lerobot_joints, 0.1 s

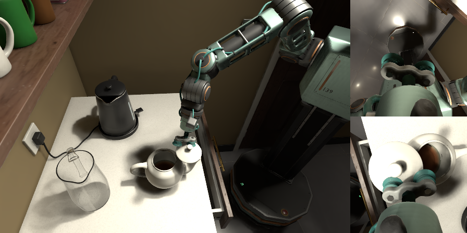R joints 128 2 -29 80 -38 -25 141, 680 -359 1085, 36 12 -92, 70 -69 19, 0. L joints 167 -6 60 78 60 -82 152, 380 -48 1410, 3 -8 -100, -46 -89 6, 40. Torso joints 737. Camera 1023 -141 1633, -55 -42 -72, -63 77 3
{"right_j1.pos": 128.4, "right_j2.pos": 1.7, "right_j3.pos": -29.4, "right_j4.pos": 80.1, "right_j5.pos": -38.5, "right_j6.pos": -24.9, "right_j7.pos": 140.6, "right_grip.pos": 0, "left_j1.pos": 167.0, "left_j2.pos": -6.0, "left_j3.pos": 59.7, "left_j4.pos": 77.9, "left_j5.pos": 60.2, "left_j6.pos": -81.7, "left_j7.pos": 151.9, "left_grip.pos": 100, "t1.pos": 737.0}

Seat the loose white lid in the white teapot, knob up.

{"right_j1.pos": 125.1, "right_j2.pos": 5.0, "right_j3.pos": -28.9, "right_j4.pos": 73.3, "right_j5.pos": -37.9, "right_j6.pos": -25.8, "right_j7.pos": 140.3, "right_grip.pos": 0, "left_j1.pos": 167.0, "left_j2.pos": -6.1, "left_j3.pos": 59.6, "left_j4.pos": 77.8, "left_j5.pos": 60.1, "left_j6.pos": -81.8, "left_j7.pos": 151.9, "left_grip.pos": 100, "t1.pos": 736.9}
